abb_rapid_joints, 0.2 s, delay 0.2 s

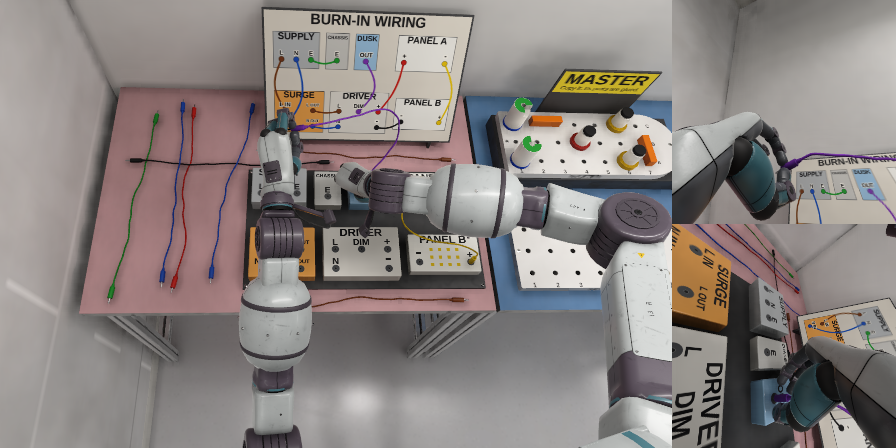R joints 86 37 -95 97 38 -62 33, 761 -115 70, 16 -39 -91, 83 54 -9, 28, tips 21 35 154, 33 87 155, 9 81 154. L joints 32 5 -14 105 -4 -27 37, 830 53 303, 81 -41 -42, -54 -24 -81, 0, tips 27 -44 133, 31 -69 134, 9 -56 79. Torso joints 552. Base. Camera 216 198 1201, 38 -18 -91, -28 -96 7
T_ROB_R: MoveAbsJ [85.6,36.9,-94.5,96.9,38.1,-62.3,32.9], vmax, fine, tool0;
T_ROB_R: g_MoveTo 28.2;
T_ROB_R: Set_thumb [21.3,35.1,153.8];
T_ROB_R: Set_index [33.0,86.8,155.4];
T_ROB_R: Set_middle [9.1,80.8,154.4];
T_ROB_L: MoveAbsJ [32.4,4.7,-13.5,105.5,-4.0,-27.0,37.5], vmax, fine, tool0;
T_ROB_L: g_MoveTo 0.0;
T_ROB_L: Set_thumb [27.2,-44.4,133.3];
T_ROB_L: Set_index [30.9,-68.8,134.5];
T_ROB_L: Set_middle [8.9,-55.6,79.0];
Set_torso [551.9];
Set_base [0.0,0.0,0.0];

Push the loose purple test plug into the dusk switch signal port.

T_ROB_R: MoveAbsJ [85.5,37.2,-94.4,96.8,38.3,-61.8,32.9], vmax, fine, tool0;
T_ROB_R: g_MoveTo 21.7;
T_ROB_R: Set_thumb [21.3,39.1,152.8];
T_ROB_R: Set_index [34.0,80.8,154.4];
T_ROB_R: Set_middle [9.1,78.8,154.4];
T_ROB_L: MoveAbsJ [32.3,4.7,-13.5,105.4,-4.1,-26.9,37.5], vmax, fine, tool0;
T_ROB_L: Set_thumb [29.7,-55.4,128.3];
T_ROB_L: Set_index [30.3,-57.1,126.7];
Set_base [0.1,-0.1,0.0];
